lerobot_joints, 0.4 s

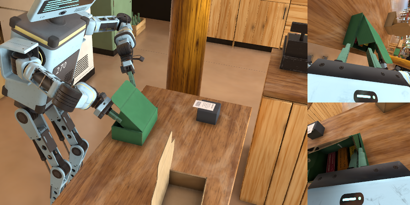R joints 104 28 -125 130 7 -93 126, 456 -125 121, 86 -1 -51, -5 -100 -7, 2. L joints 89 68 -91 137 48 -41 101, 414 158 168, 48 -55 -69, 13 -73 67, 50. Torso joints 470. Base. Camera 1059 -1475 1148, -26 81 -53, 95 32 4
{"right_j1.pos": 104.2, "right_j2.pos": 28.4, "right_j3.pos": -125.3, "right_j4.pos": 130.1, "right_j5.pos": 7.4, "right_j6.pos": -92.6, "right_j7.pos": 125.9, "right_grip.pos": 2, "left_j1.pos": 89.0, "left_j2.pos": 67.7, "left_j3.pos": -90.6, "left_j4.pos": 136.7, "left_j5.pos": 47.7, "left_j6.pos": -40.7, "left_j7.pos": 101.3, "left_grip.pos": 45, "t1.pos": 469.5, "forward.pos": 0.0, "left.pos": 0.0, "turn_left.pos": 0.0}

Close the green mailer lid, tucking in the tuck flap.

{"right_j1.pos": 104.0, "right_j2.pos": 28.3, "right_j3.pos": -125.5, "right_j4.pos": 130.1, "right_j5.pos": 6.7, "right_j6.pos": -93.1, "right_j7.pos": 126.1, "right_grip.pos": 0, "left_j1.pos": 91.6, "left_j2.pos": 70.3, "left_j3.pos": -93.1, "left_j4.pos": 129.8, "left_j5.pos": 82.5, "left_j6.pos": -26.6, "left_j7.pos": 78.4, "left_grip.pos": 45, "t1.pos": 469.6, "forward.pos": 0.1, "left.pos": 0.0, "turn_left.pos": 0.0}
